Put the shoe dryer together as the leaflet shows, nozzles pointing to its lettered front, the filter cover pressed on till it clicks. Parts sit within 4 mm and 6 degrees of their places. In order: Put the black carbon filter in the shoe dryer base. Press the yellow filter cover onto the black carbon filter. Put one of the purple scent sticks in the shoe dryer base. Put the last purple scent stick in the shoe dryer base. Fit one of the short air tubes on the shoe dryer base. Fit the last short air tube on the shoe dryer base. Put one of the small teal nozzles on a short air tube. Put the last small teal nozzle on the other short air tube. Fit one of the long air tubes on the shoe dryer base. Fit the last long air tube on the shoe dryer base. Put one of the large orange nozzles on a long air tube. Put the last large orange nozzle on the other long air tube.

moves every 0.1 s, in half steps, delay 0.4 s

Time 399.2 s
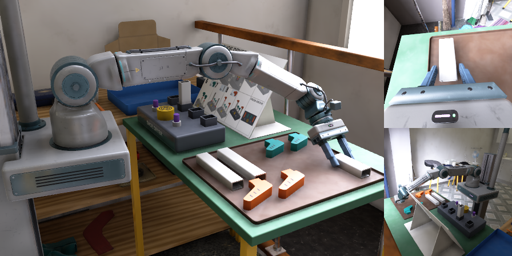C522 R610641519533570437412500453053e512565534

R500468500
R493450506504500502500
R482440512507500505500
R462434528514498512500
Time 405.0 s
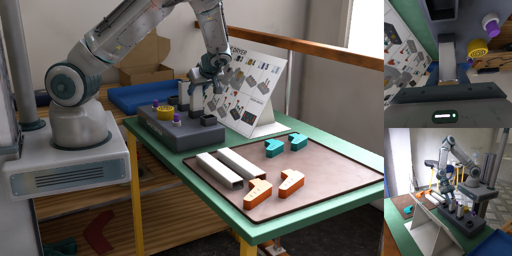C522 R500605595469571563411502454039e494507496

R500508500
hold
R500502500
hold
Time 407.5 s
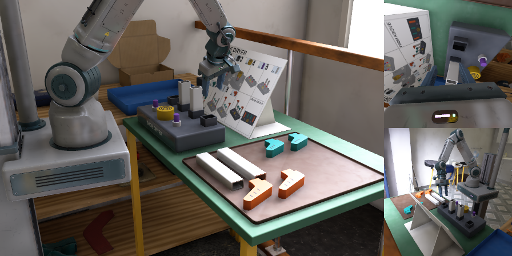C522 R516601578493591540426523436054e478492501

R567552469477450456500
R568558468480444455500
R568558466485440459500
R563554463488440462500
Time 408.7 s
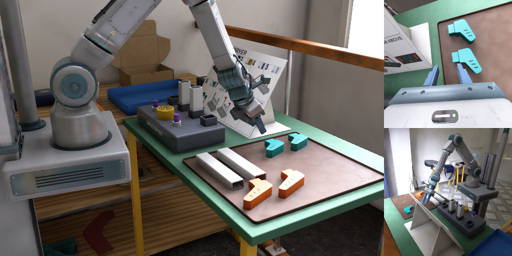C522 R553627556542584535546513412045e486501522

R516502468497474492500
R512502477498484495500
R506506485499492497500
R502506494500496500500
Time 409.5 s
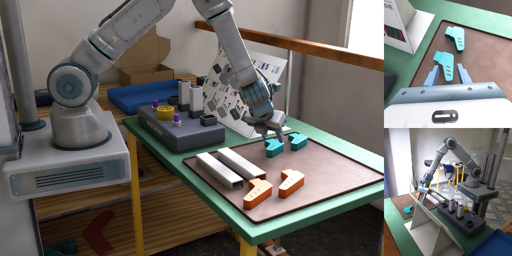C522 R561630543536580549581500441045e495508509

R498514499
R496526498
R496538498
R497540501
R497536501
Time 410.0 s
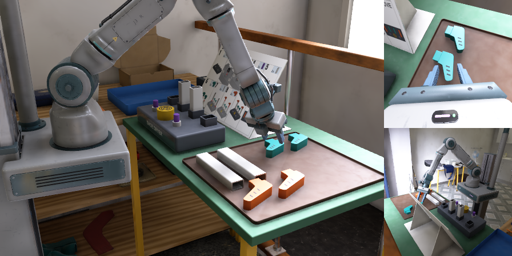C522 R561630543536580549581500441045e495508509

R500526500
R500514500
R500508500500500500472
hold
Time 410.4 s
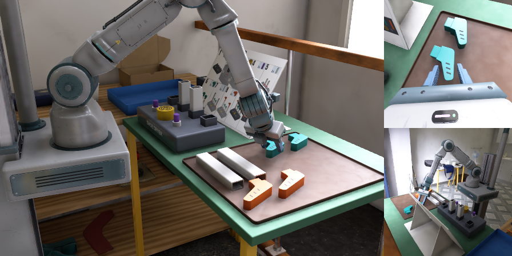C522 R560638543535580549581500441045e499513508

hold
hold
R500498500
R500484500
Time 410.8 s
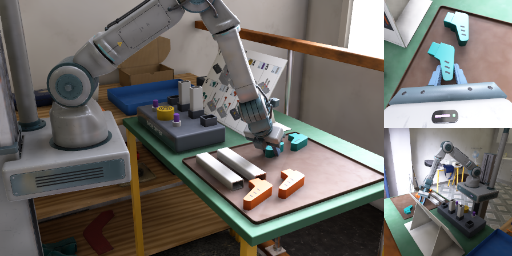C522 R560641543535580549581500441029e501516509

R499466502498500499500
R496450505496500498500
R494444508492502499500
R490446513484504496500
R485450520475506492500
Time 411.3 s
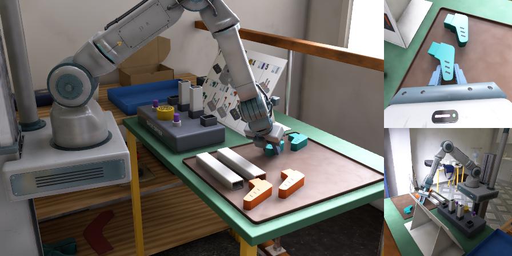C522 R561639543536580549581500441029e500515509

R479454524468506489500
R475456524463506489500
R470454524463504489500
R464452528463504489500
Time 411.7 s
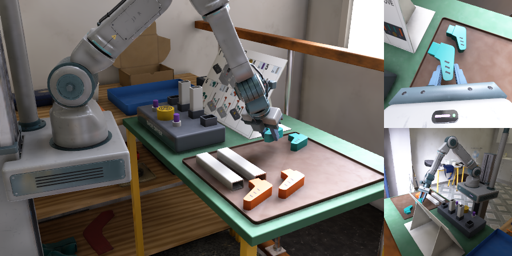C522 R559628545539583541579493440029e493506511

R454448533460504488500
R445442538456504486500
R435440542455504483500e422474541
R429438544456502481500e431480530
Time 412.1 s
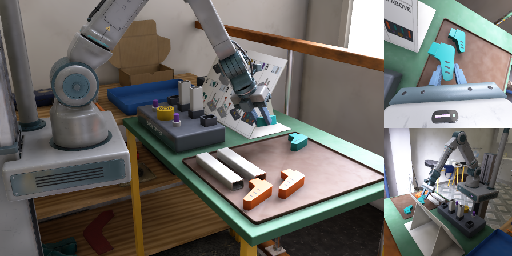C522 R553618550547587517576471442029e479496524

R423438548458498480500e433484531
R418442550461496479500
R416444551462494476500
R415446553463494474500
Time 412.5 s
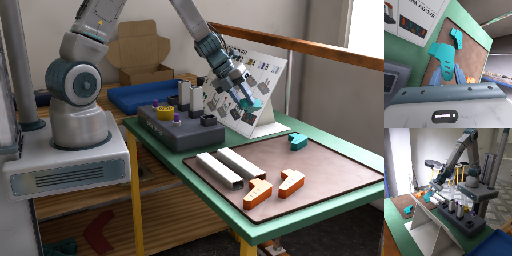C522 R541605559556582489570446454029e461490538

R413450553466494473500
R412454554467494471500
R416460551471494471500
R422468547474496474500
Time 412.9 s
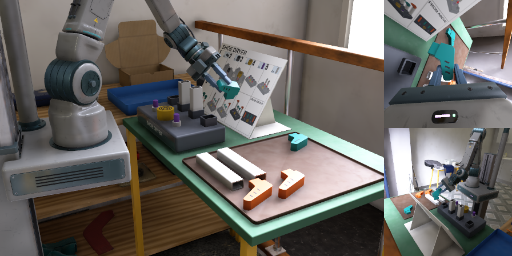C522 R523593569569565470560424475029e447487544

R435480542482496480500
R449492535490496487500
R467502521497498492500
R483510510
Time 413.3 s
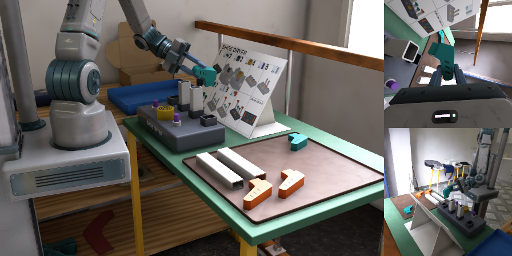C522 R505583581582541461544410496029e437489552

R494510504
R500506500
hold
hold
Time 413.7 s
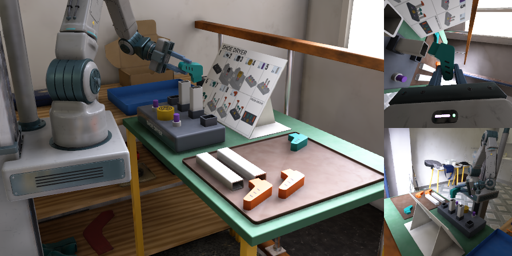C522 R495582587586531460535406503029e432493559

R500502500
hold
R500500500
R501498498497500501500
R502500494497502503500
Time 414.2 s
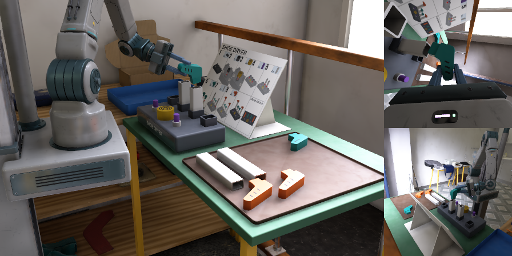C522 R495583587586531460535407503029e432493560

R502504494497502503500
R502508496498502504500
R499510497
R498510499
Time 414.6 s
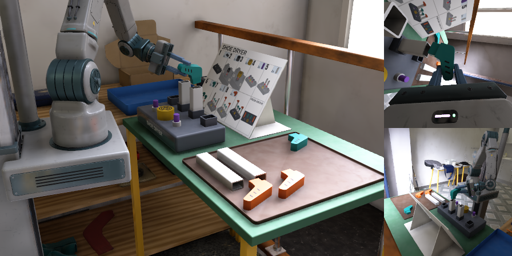C522 R495583587586531460536407504029e432494560

R500510500
R500508500
R501506498498500499500
R499502497496500500500
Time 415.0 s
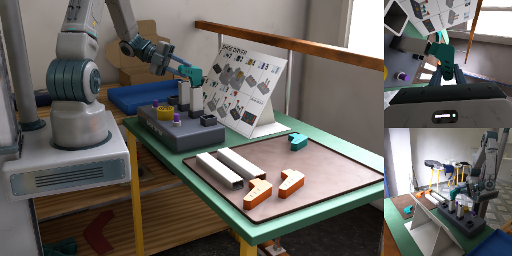C522 R495585586585533458538408505029e432494561

R500500500490500502500
R500500504488500504500
R501502507486500503500
R501502507484500502500
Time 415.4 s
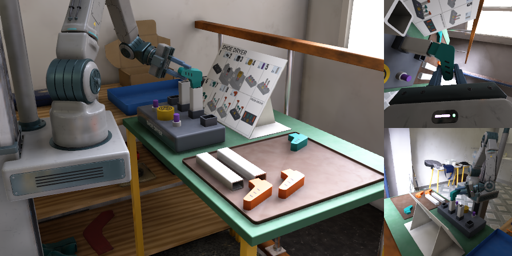C522 R495586586585532458538408505029e433495562

R501502507484500502500
R501504507486500503500
R502506505
R501510503497500501500
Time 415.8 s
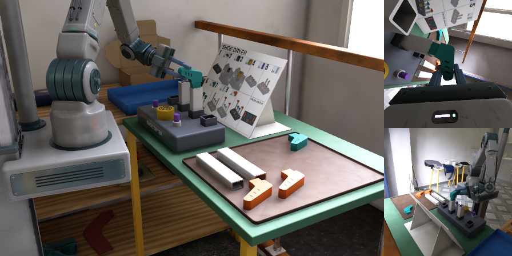C522 R495587587584531456540409513029e433497564

R502512501
R500510500
R500510500
R500510500
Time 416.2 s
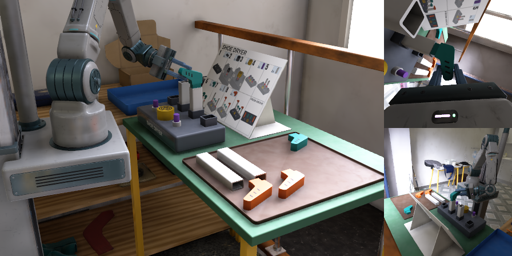C522 R495587589584527453541411521029e434500567

R500508500
R501506498
hold
hold
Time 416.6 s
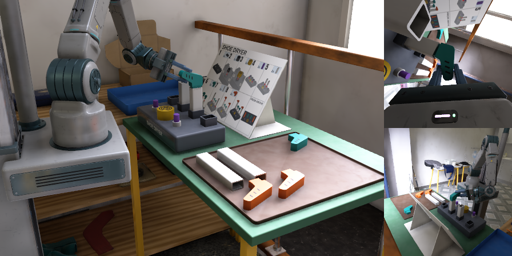C522 R495590589584528453541411522029e434501569

hold
R500500500500500500500
hold
hold
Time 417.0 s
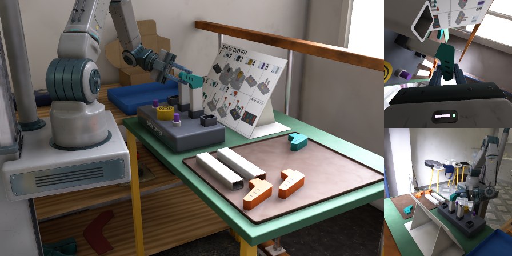C522 R495591589584527453541411522029e434502569

hold
R500500500500500500516
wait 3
R495498502
R481494509
R470490516
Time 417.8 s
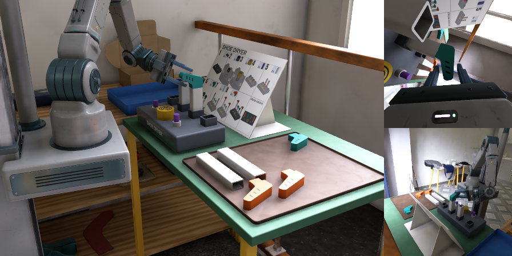C522 R495591589584527453541411522045e434502569

R465486516
R472484504496500500500
R488484476494500500500
R510486446495502502500
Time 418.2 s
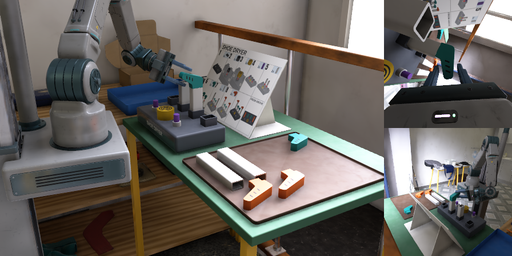C522 R494590590584527453541411522045e433502569

R531492420503504508500
R549502408515504515500
R565514408526506520500
R577524413535506521500
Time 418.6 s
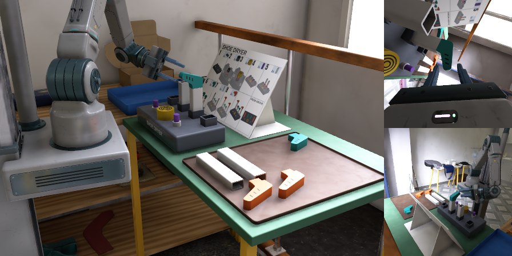C522 R488587590584526452541412524045e431500568

R589534422540506519500
R595538433541506517500
R599540444541504517500
R603544456543502516500
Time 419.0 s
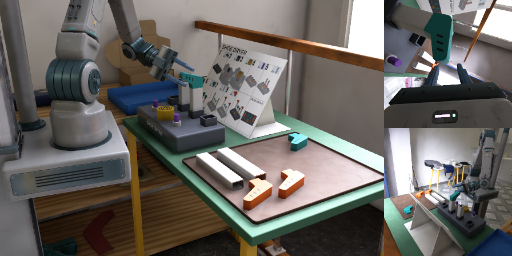C522 R498588571579538453550414514045e436491555

R605546466543502516500
R606546475545500517500
R608544485548498516500
R604542489546498515500
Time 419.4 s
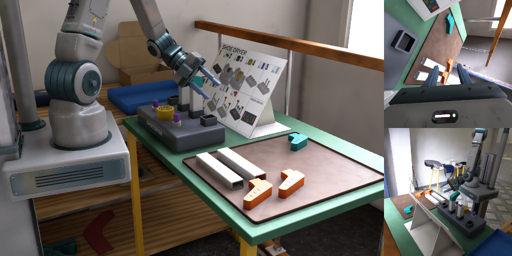C522 R518596557571561464561421487045e446486542

R592538497541498515500
R582534502538498514500
R578532506538498514500
R581532508539498516500
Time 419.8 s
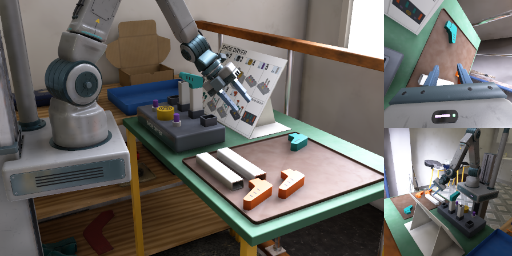C522 R540606551563577487569438462045e459488537

R586532512542498518500
R587536519544498519500
R584540518544496519500
R570544519537496515500
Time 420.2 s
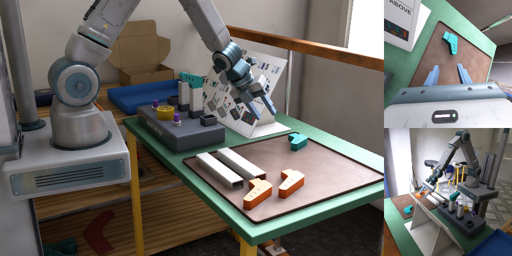C522 R558614550554584511575459448045e476495527

R554542516526496511500
R530534512515498506500
R512526507
R503514503
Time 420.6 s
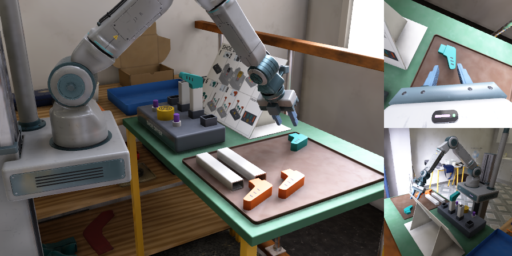C522 R576622552541583537579488440045e495508514

R502506501
R502502501
hold
hold
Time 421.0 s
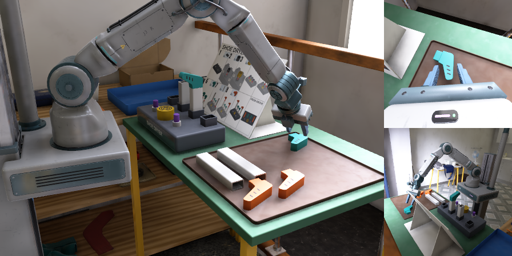C522 R583629554536580548581500441045e503519510

R497514501
R496526500e513518484
R496536498502498501500
R498538499
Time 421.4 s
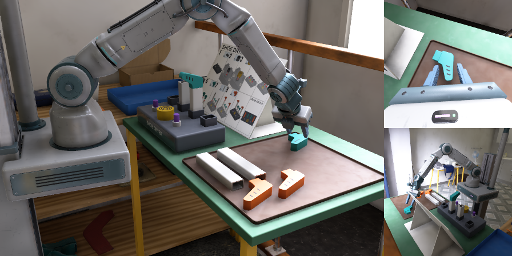C522 R583630554536580548581500441045e503520510

R500536500
R500526500
R501516498
R500508500500500500472
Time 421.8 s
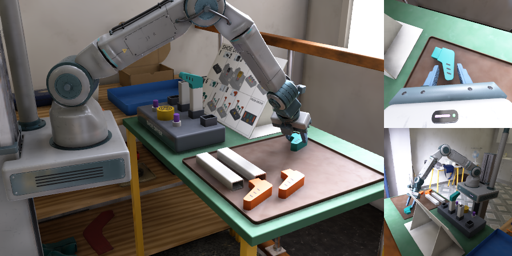C522 R583636554535580549581500441045e506523507

R499504502
hold
hold
R500498500
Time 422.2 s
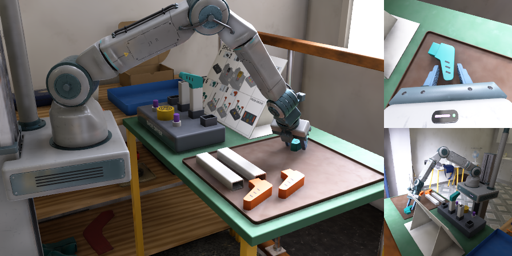C522 R583641554535580549581500442043e508528506

R500484500
R498464499498500499500
R490442498494502498500
R480428496490502494500
R464420498478502484500
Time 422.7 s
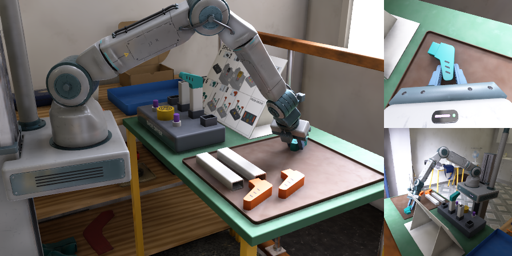C522 R583641554535580549581500442029e508528506

R449418498469504476500
R438416504463504474500
R432418506461506473500
R428420517461506473500e399424571
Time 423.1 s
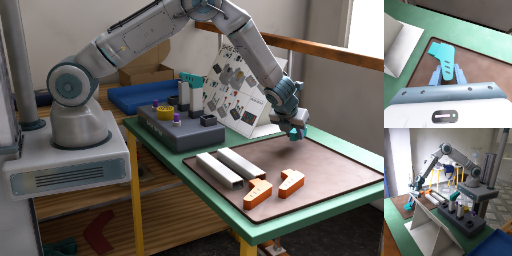C522 R581630554538581546581496441029e502518509

R423420524461508473500e391436580
R419418533463508474500
R417422539464508476500
R417428543466508477500
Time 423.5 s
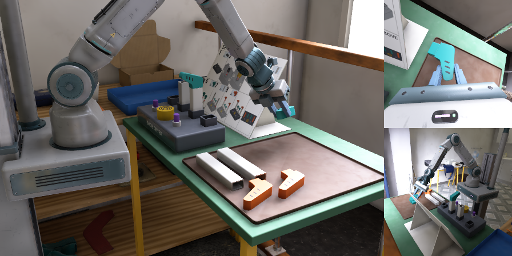C522 R568612555554581524575466443029e486499514

R416434551465506479500
R413438557467506480500
R412442561468506482500
R410448564470506483500
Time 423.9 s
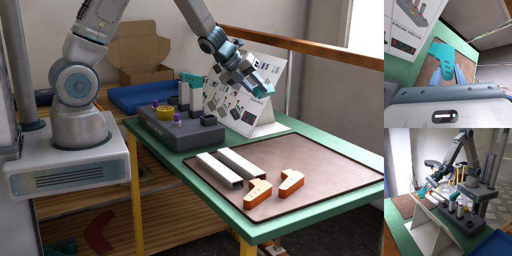C522 R551595561569572500563439453029e464487527

R408454570470504483500
R406464574469504485500
R405472573470504488500
R403482572470504488500
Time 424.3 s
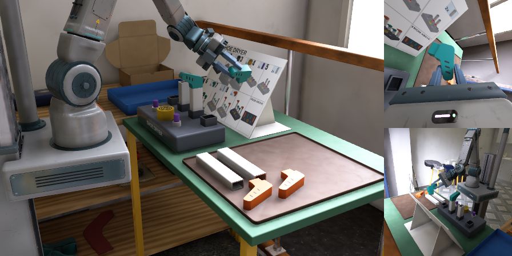C522 R533581572579558481551420467029e452484533

R402494569472504488500
R402510568475502492500
R407524561481500494500
R423538548490498498500
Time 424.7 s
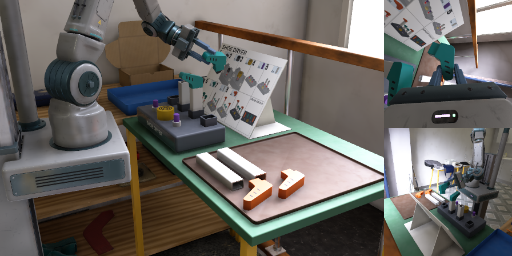C522 R513573587584544467541410485029e447487545

R445544533497498501500
R472538516499498502500
R489526506
R497516501
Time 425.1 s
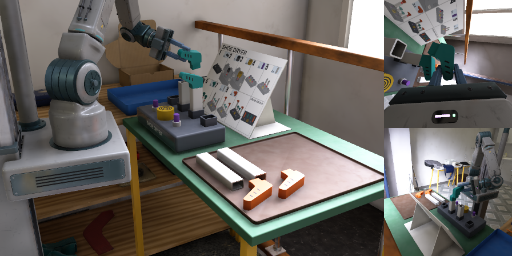C522 R492574602586532459535406501029e443496561

R500508500
hold
hold
hold
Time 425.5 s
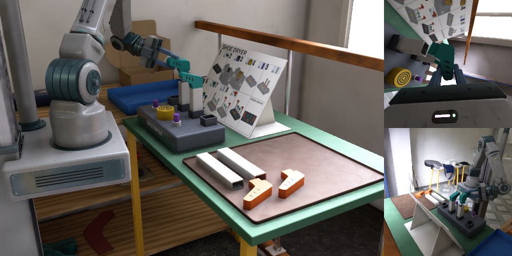C522 R484582607586531460536407504029e441502568

R503502497
R504506495499498502500
R504508495498498504500
R502508496
R501510498
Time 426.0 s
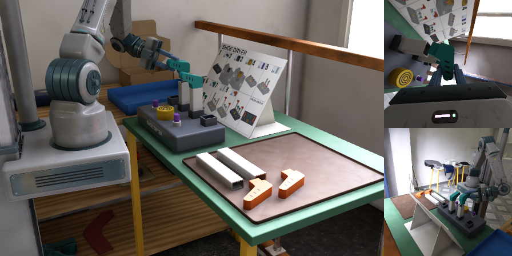C522 R484583607586531460536407503029e441503569

R500510500
R500506500
R499504497497500501500
R499502497493500501500
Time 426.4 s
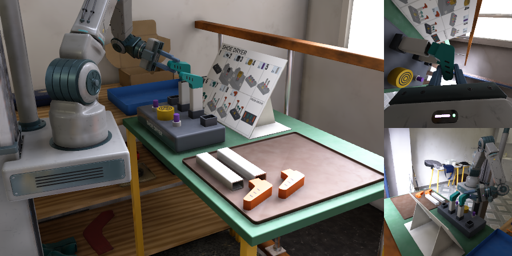C522 R485585606586533460537407504029e442503568

R499500502488500502500
R501500507486500503500
R501500507484500502500
R501502507484500502500
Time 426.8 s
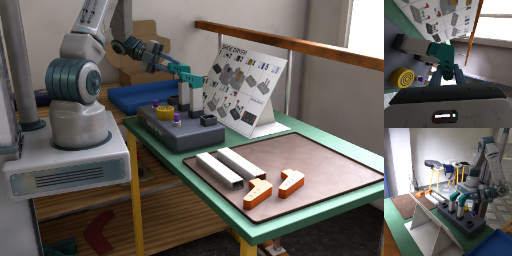C522 R485586606586533460537407505029e442504569

R501502507486500503500
R501506507490500502500
R502508505494500500500
R501510503
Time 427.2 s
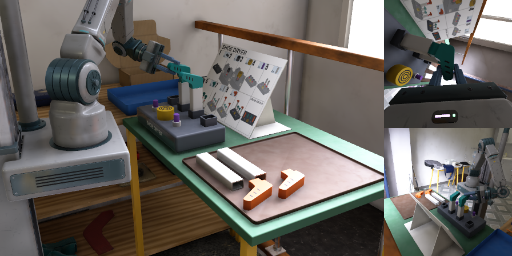C522 R485587607585530457539409514029e442506571

R500510500
R501510498
R501512498
R500510500
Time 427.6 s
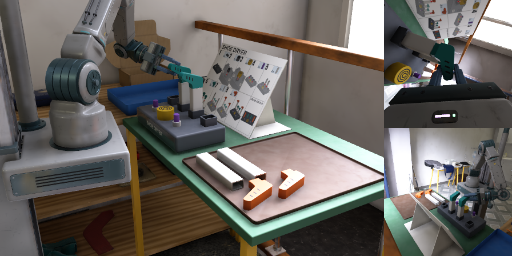C522 R485588608585527455540411521029e443509574

R500506500
R500502500
R500502500
R500502500499500502500
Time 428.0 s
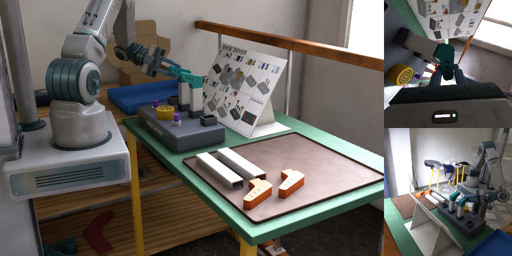C522 R485590608585527455540411522029e443510575

hold
hold
R500500500500500500500
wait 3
R500500500500500500516
hold
hold
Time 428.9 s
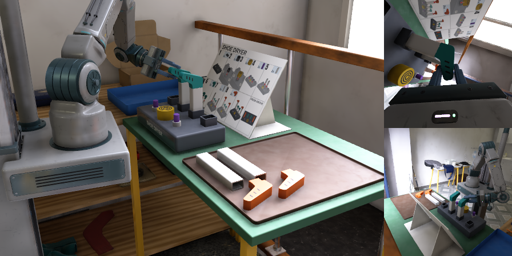C522 R485591609585527455540411522029e443511576

hold
R496498500
R484494508
R470490516
R465488516
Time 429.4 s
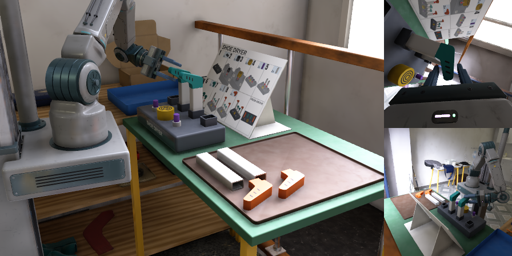C522 R485591609585527455540411522045e443511576

R470488505502500501500
R485490479511502500500
R500492454520506500500
R509492441527512498500
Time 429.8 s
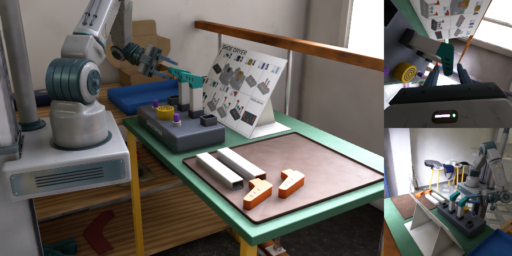C522 R481589611585527455540411522045e441511576

R510494435534518497500
R512494425541524495500
R517492412545528495500
R523490399549532492500
